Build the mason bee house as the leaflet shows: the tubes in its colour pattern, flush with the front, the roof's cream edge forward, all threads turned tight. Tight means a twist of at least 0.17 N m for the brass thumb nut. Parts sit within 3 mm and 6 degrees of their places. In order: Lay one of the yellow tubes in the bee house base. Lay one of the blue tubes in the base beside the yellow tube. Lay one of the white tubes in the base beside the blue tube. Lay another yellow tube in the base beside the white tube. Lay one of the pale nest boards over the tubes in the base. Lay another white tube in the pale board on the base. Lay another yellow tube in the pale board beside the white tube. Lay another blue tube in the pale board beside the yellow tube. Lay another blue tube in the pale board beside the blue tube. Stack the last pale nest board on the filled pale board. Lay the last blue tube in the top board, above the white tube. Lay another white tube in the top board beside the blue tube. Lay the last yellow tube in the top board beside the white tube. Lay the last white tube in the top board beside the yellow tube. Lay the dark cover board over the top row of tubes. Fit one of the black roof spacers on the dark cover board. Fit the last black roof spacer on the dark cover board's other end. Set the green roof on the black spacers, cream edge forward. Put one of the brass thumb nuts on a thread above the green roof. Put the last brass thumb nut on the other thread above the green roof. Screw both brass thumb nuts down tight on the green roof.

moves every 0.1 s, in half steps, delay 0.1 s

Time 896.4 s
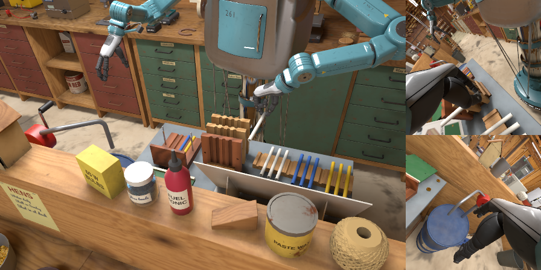C540 R408649524500600500440500420096t515488623i521606624m504606625e439623610 L542664468500600500590500456000t515464624i516443626m507456564e631606457

L395478498502498500500e400546469
L391496498
L390506502500498500500
L391510510500496500500
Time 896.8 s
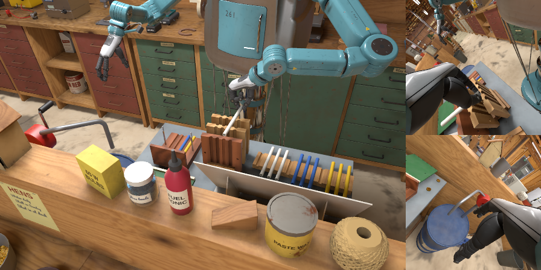C540 R408649524500600500440500420096t515488623i521606624m504606625e439624610 L520660468501600501590500457000t515464624i516443626m507455563e608616452

L393510518
L397510531500498500500
L402512542500496500500
L406512551
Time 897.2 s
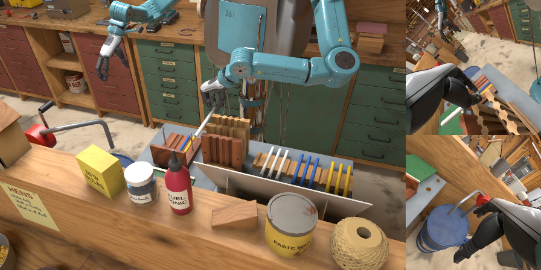C540 R408649524500600500440500420096t515488623i521606624m504606625e439624610 L497662473502600502591499459000t515464624i516443626m507455563e585622454

L411516558502498502500
L417532561502498502500
L428552557500496502500
L446576544
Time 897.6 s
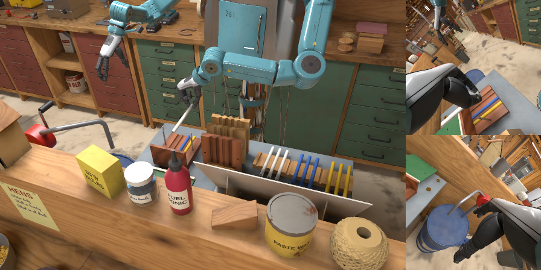C540 R408649524500600500440500420096t515488623i521606624m504606625e439624610 L478668485502600503592500461000t515464624i516443626m507455563e567626462

L465594527500498502500
L484602513
L497594504
L502574500
